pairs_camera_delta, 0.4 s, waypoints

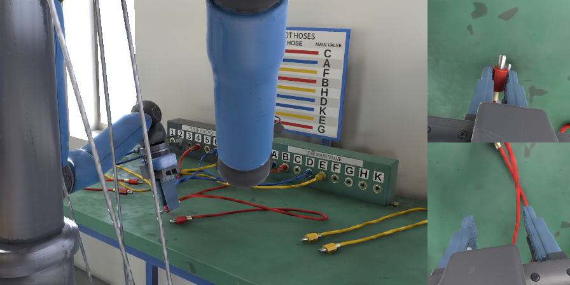R 44 72 1162, -19 94 28, -16 -31 94, 60. L -106 151 1161, 26 96 9, -57 8 82, 17. Base. Camera 495, 2 -97 -25

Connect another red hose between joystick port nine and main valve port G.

R: position x=+0 y=+0 z=+0 | L: position x=-52 y=-15 z=+18 rotation rx=+0.0 ry=-0.1 rz=+0.2 grip=-17 | base forward=+0 left=+0 turn_left=+0.0
